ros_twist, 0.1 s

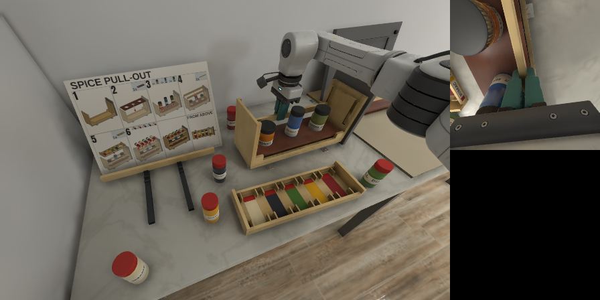R 966 -204 114, 0 1 -100, 100 1 0, 9. Base. Head -20 46. Camera 518 167 502, 65 -24 -72, -34 -94 0

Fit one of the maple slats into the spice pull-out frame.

twist: {linear: {x: -0.004, y: 0.002, z: -0.020}, angular: {x: 0.00, y: 0.00, z: 0.00}}
gripper: {position: 0.000}
cmd_vel: {linear: {x: 0.000, y: 0.000}, angular: {z: 0.00}}
head: {pan: 0.00, tilt: 0.00}
